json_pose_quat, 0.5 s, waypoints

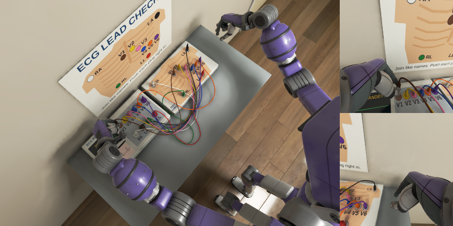R 654 -376 153, 12 35 -93, 96 -30 1, 6, tips 15 32 124, 16 62 125, 6 43 74, -10 40 66. L 724 218 147, 8 -54 -84, -99 -14 0, 1, tips 13 -35 124, 16 -57 126, 6 -45 63, -10 -43 56. Base. Camera 401 243 1054, 20 -21 -96, -75 -66 -1
{"right": {"position": [0.654, -0.376, 0.153], "rotation": [0.110, -0.790, -0.583, -0.154], "gripper": 0.006, "thumb": [0.015, 0.032, 0.124], "index": [0.016, 0.062, 0.125], "middle": [0.006, 0.043, 0.074], "ring": [-0.010, 0.040, 0.066]}, "left": {"position": [0.724, 0.218, 0.147], "rotation": [0.185, 0.724, -0.629, 0.213], "gripper": 0.001, "thumb": [0.013, -0.035, 0.124], "index": [0.016, -0.057, 0.126], "middle": [0.006, -0.045, 0.063], "ring": [-0.010, -0.043, 0.056]}, "base": [0.000, 0.000, 0.000]}

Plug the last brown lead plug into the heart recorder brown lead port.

{"right": {"gripper": 0.005, "thumb": [0.015, 0.032, 0.125], "index": [0.015, 0.061, 0.125]}, "left": {"position": [0.732, 0.215, 0.107], "rotation": [0.197, 0.720, -0.626, 0.225], "gripper": 0.000, "thumb": [0.015, -0.044, 0.121], "index": [0.017, -0.048, 0.123]}}
